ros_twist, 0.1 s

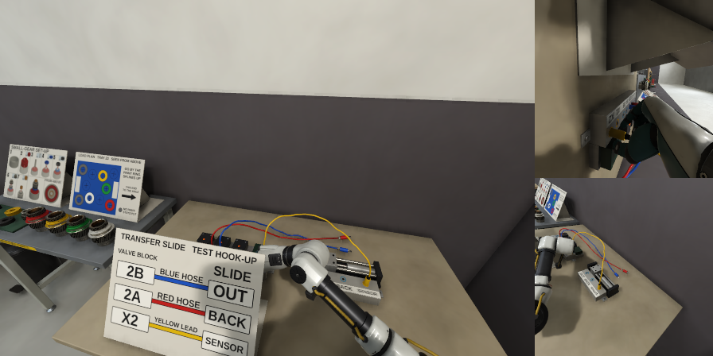R 488 -292 61, 73 -18 -66, 26 97 2, 13, tips 15 26 124, 15 67 126, 7 43 68, -10 41 61, -22 39 55. Base. Head -31 28. Camera 77 -52 654, 74 -46 -49, -52 -85 1

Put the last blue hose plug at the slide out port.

twist: {linear: {x: -0.020, y: 0.012, z: 0.017}, angular: {x: 0.00, y: 0.00, z: 0.00}}
gripper: {position: 0.012}
thumb: {thumb_x: 0.000, thumb_y: 0.000, thumb_z: 0.000}
index: {index_x: 0.000, index_y: 0.000, index_z: 0.000}
middle: {middle_x: 0.000, middle_y: 0.000, middle_z: 0.000}
ring: {ring_x: 0.000, ring_y: 0.000, ring_z: 0.000}
little: {little_x: 0.005, little_y: -0.004, little_z: 0.014}
cmd_vel: {linear: {x: 0.000, y: 0.000}, angular: {z: 0.00}}
head: {pan: 0.00, tilt: 0.00}
